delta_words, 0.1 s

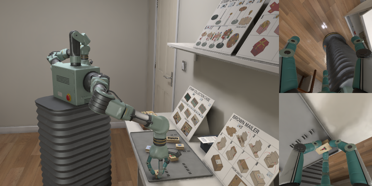R 100 656 1051, 0 100 0, -80 0 -60, 27, tips 0 -20 146, 18 10 146, -20 12 146. L -419 393 1954, 0 100 0, 100 0 9, 142, tips 0 82 147, 71 -41 147, -71 -41 147. Base. Camera 1507, 0 25 97, 100 -2 0

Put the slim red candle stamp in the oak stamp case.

R up 8 away 1 close 15t500504498i496498498m506495498 L right 0 B500500500
